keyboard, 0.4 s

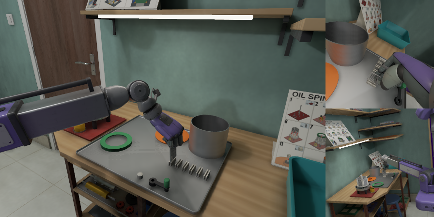R 49 388 595, 9 96 25, 88 4 -48, 0, tips 14 39 122, 21 52 120, 4 53 121, -9 31 78, -18 32 70. Base. Camera 484, 1 39 92, 100 -3 0

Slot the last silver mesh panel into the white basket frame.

> a5 r48 s9 e7
